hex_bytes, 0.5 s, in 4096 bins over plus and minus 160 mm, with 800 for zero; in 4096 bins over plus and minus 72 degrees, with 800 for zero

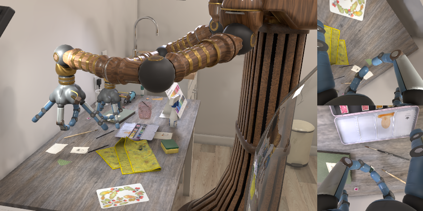R -256 696 1768, -6 100 -1, -88 -6 -46, 9, tips 0 -14 163, 137 0 165, 0 15 163, -137 0 165. L -332 528 1242, 0 100 1, -21 0 -98, 20, tips 0 20 163, 146 0 157, 0 -20 163, -146 0 157. Base. Camera 749, 1 33 95, 100 -3 0

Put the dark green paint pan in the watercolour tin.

B5139A7E479D83A419F7E8008008008008008008008008008008008008017FB7FD800800800E54800800800800800800800800800800800800800800800
